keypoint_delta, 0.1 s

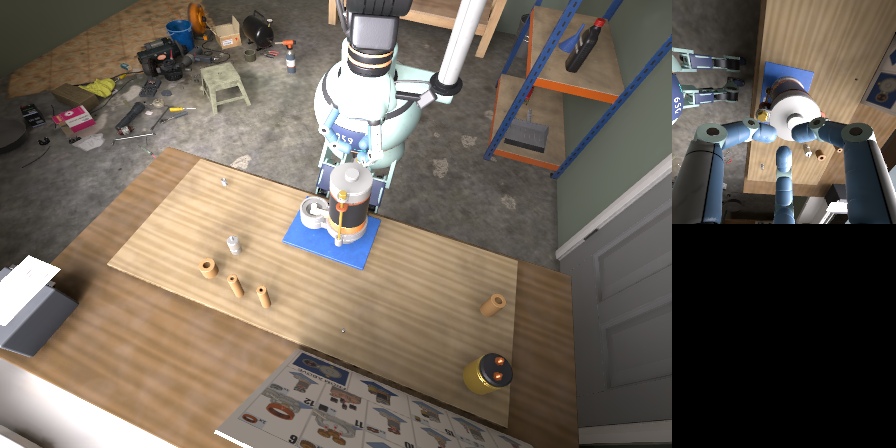R 52 390 421, -1 100 -6, -63 -6 -78, 20, tips 0 -18 132, 16 9 132, -15 9 133. Base. Camera 1438, 3 82 57, 100 -4 0

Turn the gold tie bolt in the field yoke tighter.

R495504487486498511519501505t500500500i499500500m500500500
